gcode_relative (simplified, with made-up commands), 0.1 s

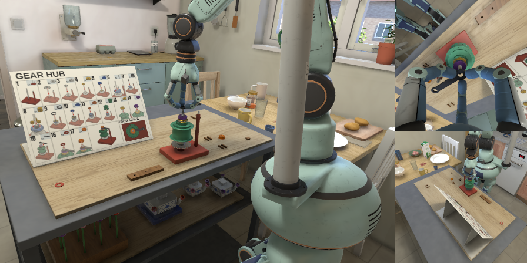R 323 125 190, 1 1 -100, 96 29 1, 18, tips 0 -18 132, 13 10 133, -13 10 132. Base. Camera -295 715 466, 62 -68 -39, -71 -70 8

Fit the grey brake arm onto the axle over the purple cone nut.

G91 G1 X0.2 Y0.0 Z-2.7 A0.0 B0.0 C0.0 S3.2
